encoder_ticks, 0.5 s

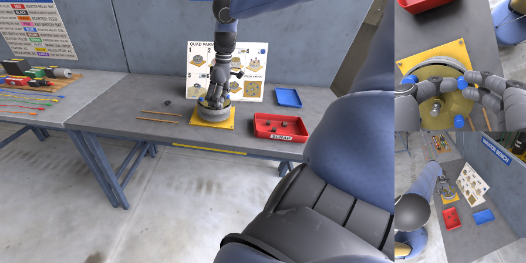R joints -5 124 1 118 -68 32 22, 534 -578 96, -5 8 -100, -23 97 9, 8, tips 0 -16 157, 15 15 160, -15 14 160. Torso joints 535. Base. Head -43 39. Camera 116 -67 482, 57 -53 -63, -68 -73 0
1990,3459,2058,3394,1278,2410,2299,8,0,-16,157,15,15,160,-15,14,160,535,0,0,2048,1560,2490

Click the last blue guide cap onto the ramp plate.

1989,3462,2060,3392,1277,2413,2298,16,0,-21,158,15,20,160,-15,19,160,536,0,0,2048,1561,2490
